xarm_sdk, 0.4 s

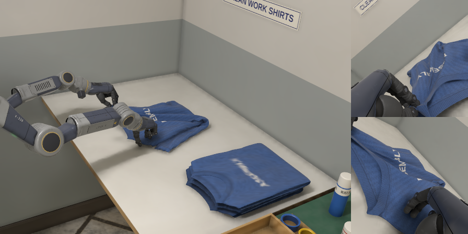R 721 -69 820, 19 9 -98, 88 42 21, 38, tips 14 20 124, 24 73 126, 6 74 126, -10 40 66, -21 40 59. L 693 151 874, 45 -6 -89, -88 12 -45, 0, tips 14 -39 125, 25 -48 125, 6 -50 126, -10 -43 56, -22 -42 51. Base. Camera 15 -1300 1692, 50 73 -47, 84 -54 7
right.set_servo_cartesian([721.0, -69.3, 820.3, 168.2, 0.1, 115.4])
right.set_gripper_position(339)
right.move_thumb(14.5, 20.2, 124.1)
right.move_index(24.0, 73.4, 125.7)
right.move_middle(6.1, 73.6, 125.5)
right.move_ring(-9.9, 39.9, 65.8)
right.move_little(-21.0, 39.6, 59.2)
left.set_servo_cartesian([692.9, 150.7, 874.1, -153.2, 0.0, -97.6])
left.set_gripper_position(0)
left.move_thumb(14.4, -38.8, 124.9)
left.move_index(24.9, -48.2, 125.1)
left.move_middle(6.4, -49.6, 126.3)
left.move_ring(-10.4, -43.1, 55.9)
left.move_little(-21.9, -41.9, 50.9)
base.move(0.0, 0.0, 0.0)

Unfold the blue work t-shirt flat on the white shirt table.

right.set_servo_cartesian([725.5, -66.9, 814.7, 176.5, 0.0, 115.5])
right.set_gripper_position(205)
right.move_thumb(14.9, 28.0, 124.8)
right.move_index(24.1, 62.2, 125.8)
right.move_middle(6.1, 64.2, 125.6)
right.move_little(-21.6, 39.6, 58.8)
left.set_servo_cartesian([693.3, 151.0, 873.8, -153.2, 0.0, -97.6])
left.move_thumb(20.6, -79.3, 101.6)
left.move_index(16.6, -29.2, 115.1)
left.move_middle(3.4, -30.0, 112.9)
left.move_ring(-10.5, -43.4, 55.8)
left.move_little(-21.4, -41.8, 51.0)
